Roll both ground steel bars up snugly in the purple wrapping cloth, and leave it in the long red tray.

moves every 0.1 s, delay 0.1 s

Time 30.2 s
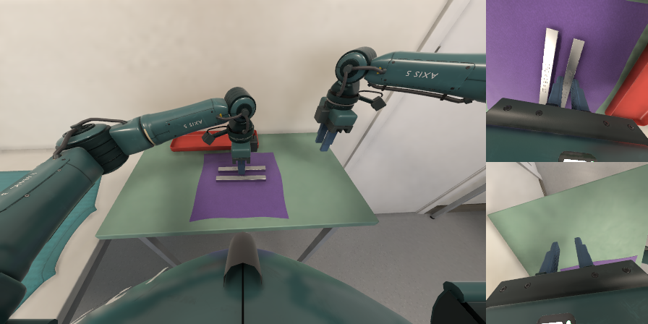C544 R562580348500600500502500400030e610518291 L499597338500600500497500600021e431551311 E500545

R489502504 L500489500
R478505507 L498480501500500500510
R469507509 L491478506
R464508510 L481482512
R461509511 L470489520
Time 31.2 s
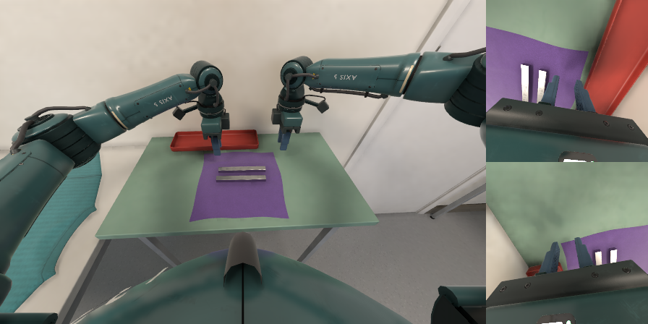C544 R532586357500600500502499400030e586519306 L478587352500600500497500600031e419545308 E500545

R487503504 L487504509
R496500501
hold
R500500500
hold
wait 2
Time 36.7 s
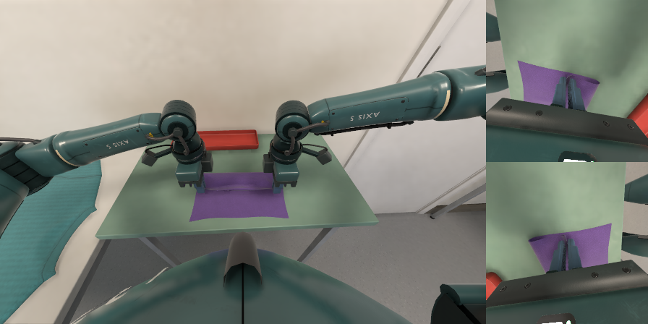C544 R525596319500600500503500400011e595518302 L471595318500600500497500600011e400552298 E500545

R500483495500500500512 L500483495500500500512
R501483488 L500483487e499487501
R501488480 L501488479e495485499
R501493472 L502494470e495492498
R502498468 L502499464e497498498
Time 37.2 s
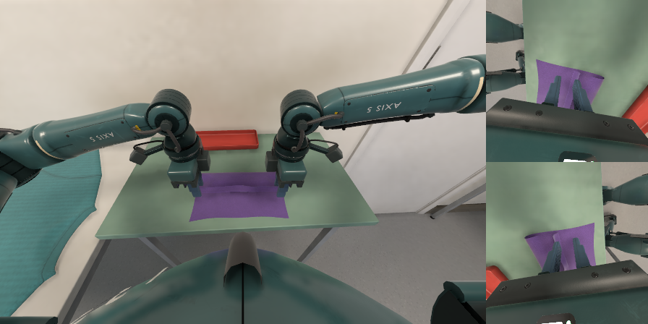C544 R525588312500600500502500400024e597514299 L472588311500600500497500600024e399546298 E500545

R502502471 L501502467
R501504476 L501503474
R500503487 L501503486
R500501496
Re498495499
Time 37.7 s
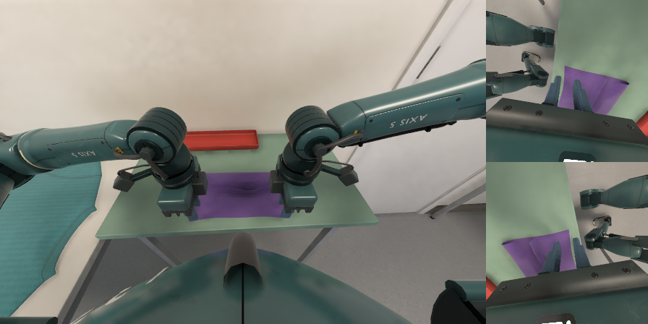C544 R526589300500600500502500400024e598513298 L472589298500600500497500600024e398546297 E500545

hold
hold
R499505505 L500505506
R498511509 L499511510
R498515507 L499514508
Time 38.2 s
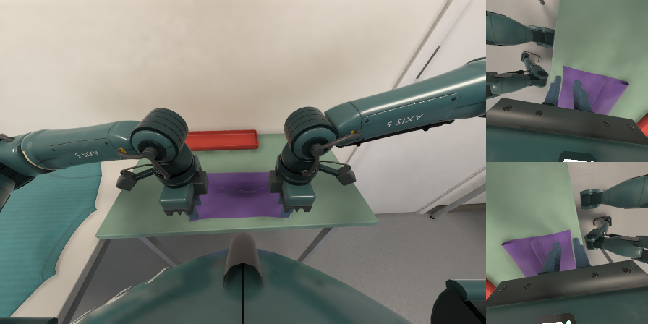C544 R526591301500600500502500400024e597512298 L472590300500600500497500600024e398547297 E500545

R500515502 L500515503
R500512500 L500513500
R500509500 L500509500
R500507500 L500506500
R500505500 L500505500
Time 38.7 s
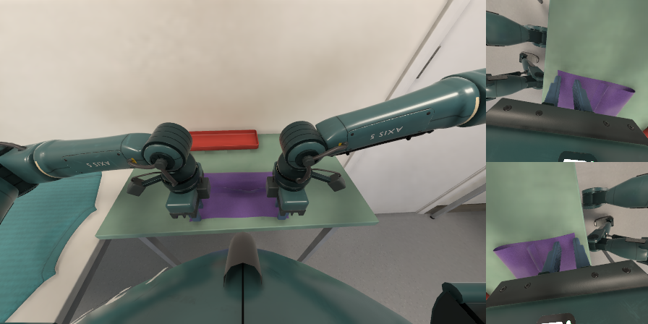C544 R525597303500600500503500400024e596516300 L472597301500600500497500600024e398551296 E500545

R500506502 L500504502
R500506503500500499490 L500504503500500500490
R501506504500500499490 L500504505500500500490
R501506505500500500490 L500504505500500500490
R501506505500500500494 L500504505500500500494
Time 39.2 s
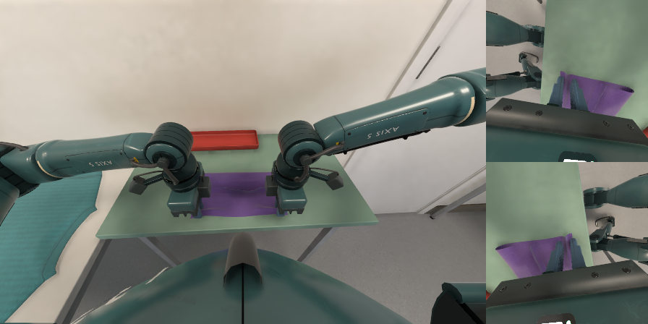C544 R525597304500600500503500400014e596516301 L472597302500600500497500600014e398551297 E500545

R501506505500500500494 L499504505500500500494
R501506504 L499504504
R501506503499500500495 L500504504500500500495
hold
hold
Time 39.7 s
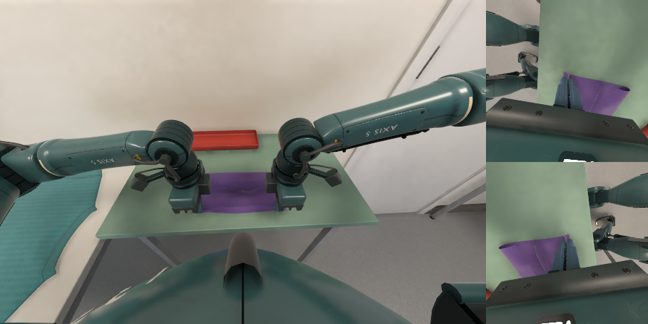C544 R525597306499600500503500400002e596516301 L472597304500600500498500600002e398551297 E500545

hold
R501495504 L499494505
R501484508 L499482509
R500472512 L500471513
R500467516 L500467517
R499471524 L499471524
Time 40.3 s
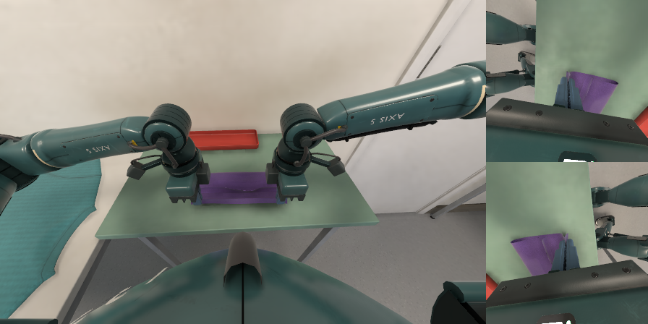C544 R525590309500600500503500400002e597514299 L472590307500600500498500600002e399547297 E500545

R499477531 L499478531e505480505
R499489535 L499490536e506480505
R499501537e489503507 L499502539e507491505
R499513537e487508510 L499513538
R499520534e488512511 L500520534
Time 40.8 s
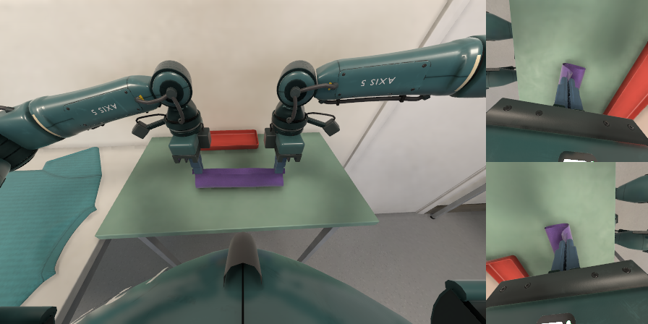C544 R525581326500600499503499400002e594512300 L471581325500600499497501600002e402538300 E500545

R499525530 L500525531
R499525528 L500526528
R500521522 L499522523
R500516516 L499516517
R499509509 L500509509
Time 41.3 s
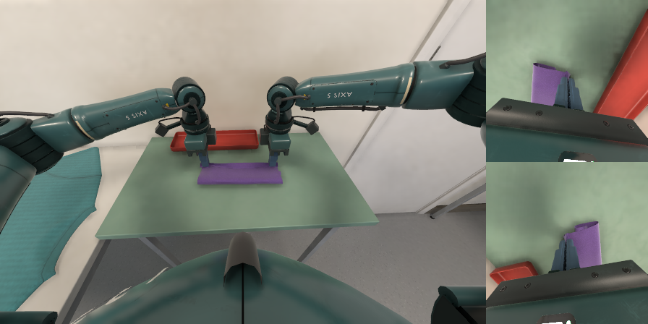C544 R524593342500600499503499400002e587520306 L471593341500600499498501600002e407544303 E500545

hold
hold
hold
R501499500500500500510 L500499500500500500510
R501497500 L500497500
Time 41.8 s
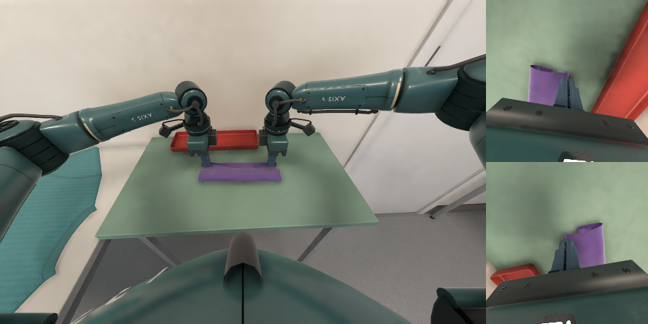C544 R524595344500600500503500400002e586521307 L471595343500600500498500600002e408545304 E500545

R500490501 L500490502
R503483502500500500518 L501483502500500500540
R521480500 L509480497500500500540
R541480496 L519483491500500500535
R549480495 L530489486
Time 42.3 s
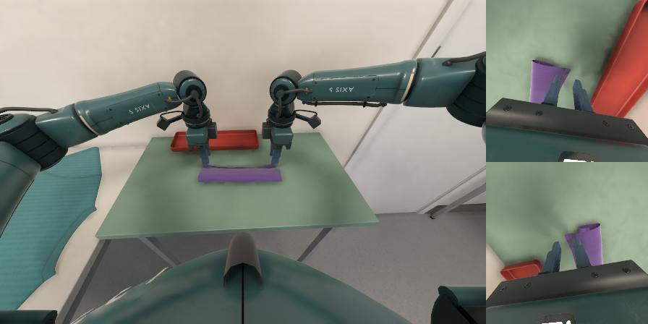C544 R528589345500600500503500400029e590519304 L473589343500600500497500600030e410542304 E500545

R549481495e536494475 L537496481
R549482495e533493473 L539499480
R547482494 L538500481
R541484495 L533502484
R532488497500500500500 L525504488
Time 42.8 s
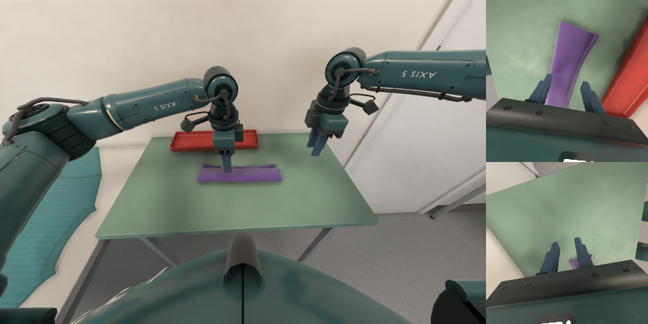C544 R556578342500600500503500400030e610515290 L492586334500600500498500600056e422540310 E500545

R518493498 L513504493
R506498499
hold
hold
L500507501
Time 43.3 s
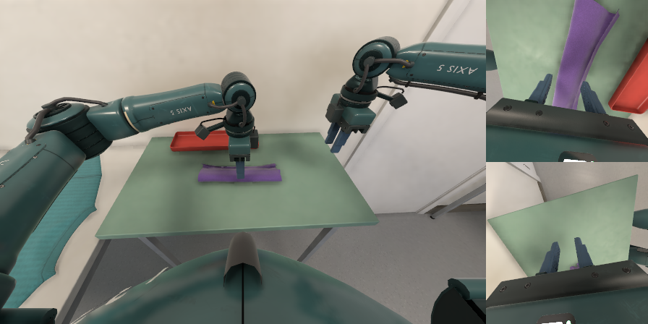C544 R565574341500600500503500400030e615516285 L499587331500600500498500600056e427541311 E500545

L500514502500501500500
L500517502
L500516501
L500513500
L500510500
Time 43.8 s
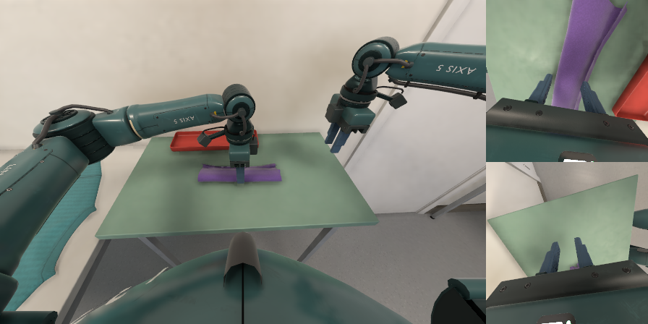C544 R565575341500600500503500400030e615516285 L499594331500600500499500600056e427544311 E500545

L500505500
L500501500500500500460
L500500500500500500460
L500501500500500500460
L500501500500500500490
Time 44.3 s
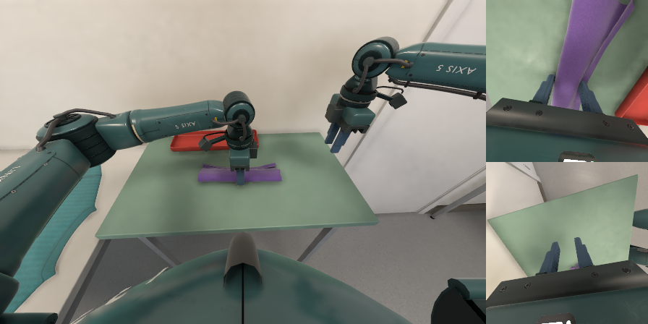C544 R565575341500600500503500400030e615516285 L499596331500600500499500600044e427545311 E500545

L500501500500500500490
L500501500499500500490
L500501499499500500490
L500502499
hold
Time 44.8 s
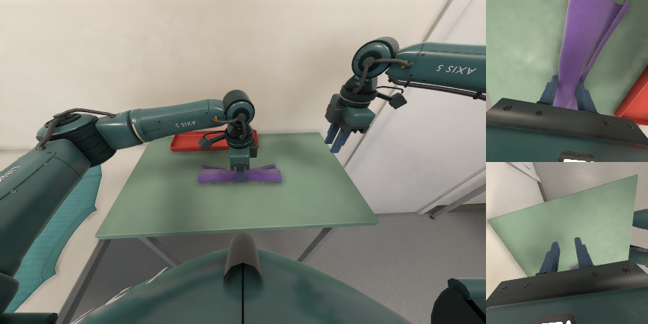C544 R564575341500600500503500400030e615516285 L499596332500600500498500600034e427545311 E500545

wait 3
L500498500
L500493500
L500484500
R500499500 L500475500501500500500
L499467501503500500500
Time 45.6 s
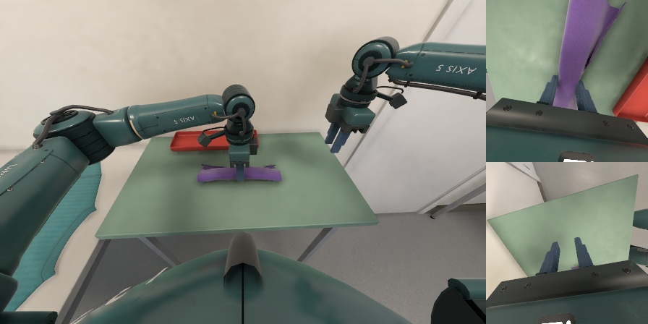C544 R565575341500600500503500400030e615516285 L499592331500600500498500600034e427544311 E500545

L495465504504499500500
L482471511505498500500
L470481518505498500500
L464491523505499500500
L462498524505499501500
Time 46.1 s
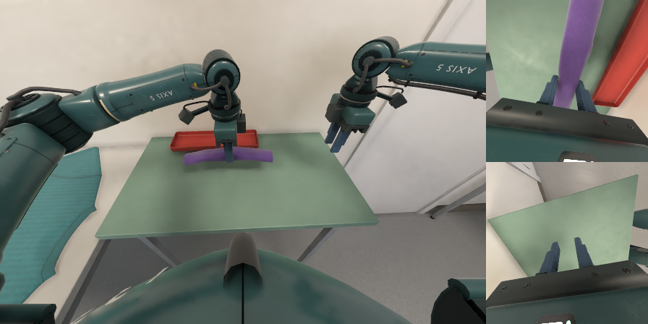C544 R565574341500600500503500400030e615516285 L489578337500600508496492600034e421536309 E500545

L466501521506498501500
L473501517505498500500
L484500509503499500500
L495499503
hold
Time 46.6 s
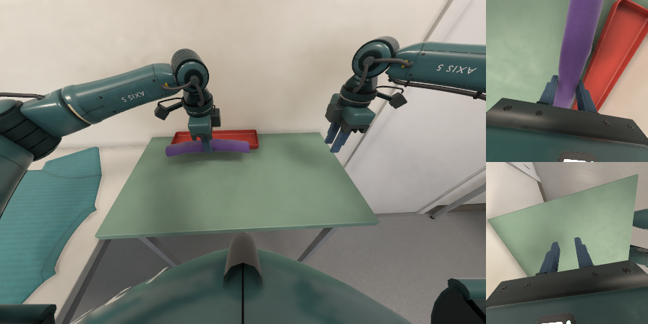C544 R565574341500600500503500400030e615516285 L475579346499599516494484599034e410537305 E500545

hold
hold
hold
hold
hold
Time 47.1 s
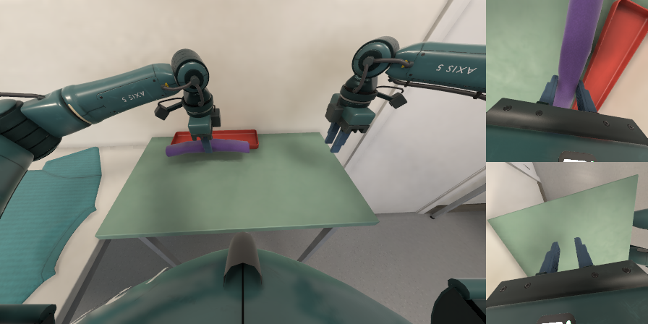C544 R565574341500600500503500400030e615516285 L475579346499599516494484599034e410537305 E500545

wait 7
L501505511
L502511523
L502513528
L502511529
L501510529
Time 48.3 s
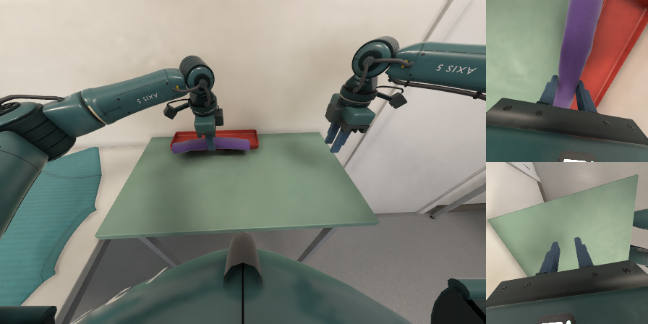C544 R565574341500600500503500400030e615516285 L476584356499599515494485599034e413538306 E500545

L499509530
L498509530
L499510529
L499511524
L499510518
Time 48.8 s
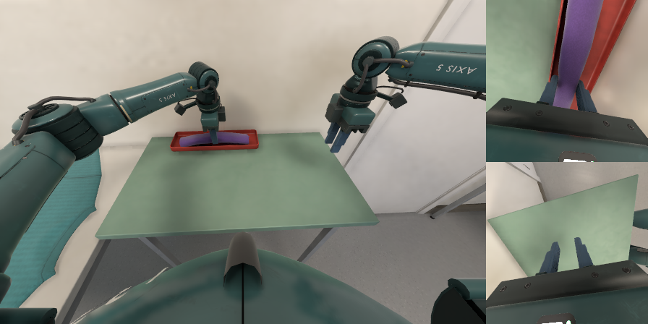C544 R565574341500600500503500400030e615516285 L475591372499599515494485599034e423541310 E500545

L499508509
L500505503
hold
hold
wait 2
L500499499500501500510
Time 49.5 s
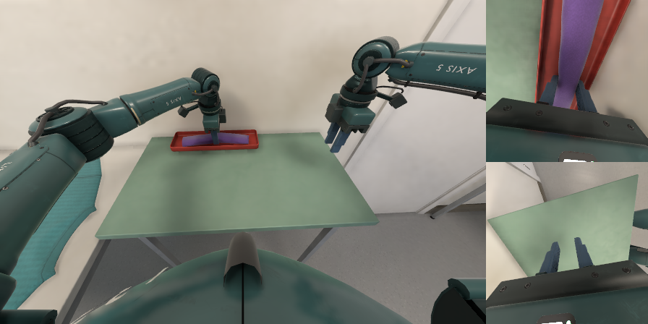C544 R565574341500600500503500400030e615516285 L475594376499599516494484599034e427542311 E500545

L500498499500501500509
hold
L500499500
L500491498
L500480496500500500527
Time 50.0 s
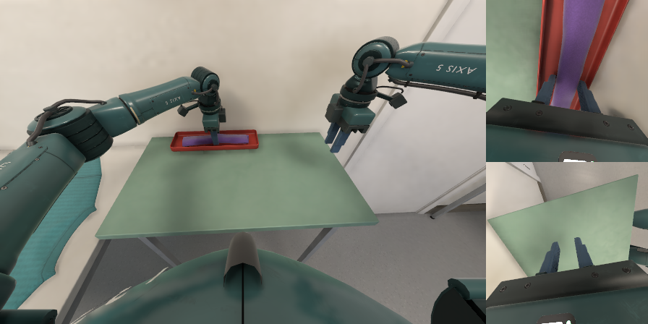C544 R565574341500600500503500400030e615516285 L475594376499599516495484599043e426542311 E500545

L500471493
L501465488
L502463477
L502464468
L501470466
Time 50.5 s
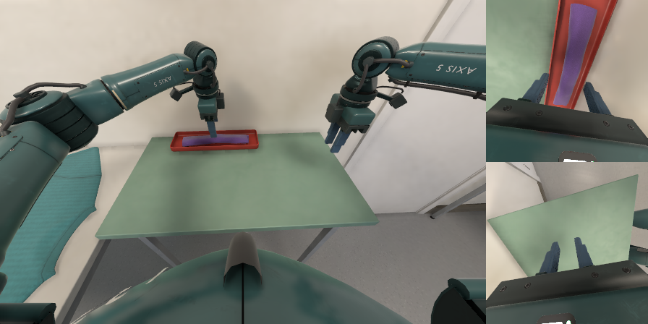C544 R565575341500600500503500400030e615516285 L476577369499599516495484599070e422535310 E500545

L501479471
L500490483
L500497494
hold
hold
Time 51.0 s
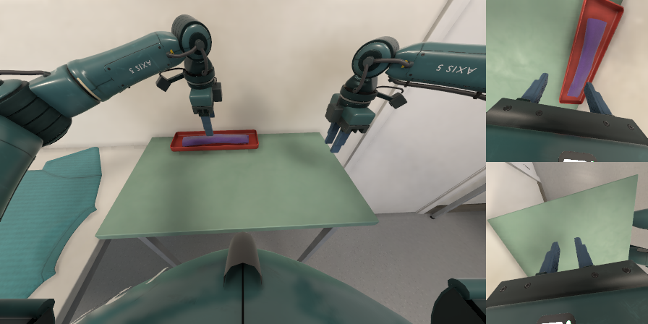C544 R565574341500600500503500400030e615516285 L476568357499599516495484599070e417531307 E500545

hold
hold
hold
hold
hold
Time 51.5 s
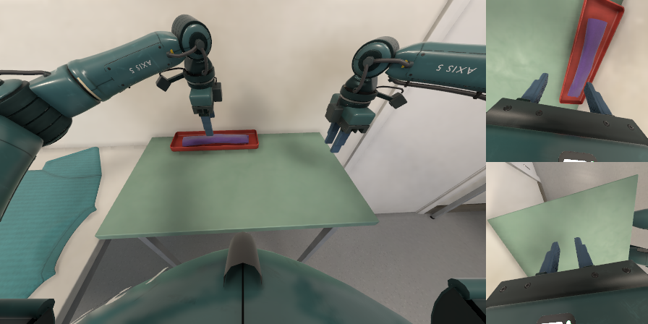C544 R565574341500600500503500400030e615516285 L476568357499599516495484599070e417531307 E500545

hold
hold
hold
hold
hold
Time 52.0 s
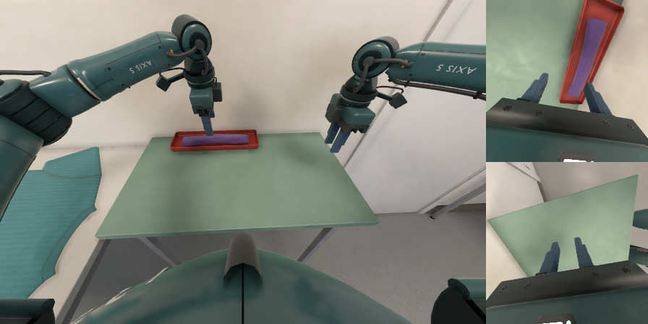C544 R565574341500600500503500400030e615516285 L476568357499599516495484599070e417531307 E500545

done
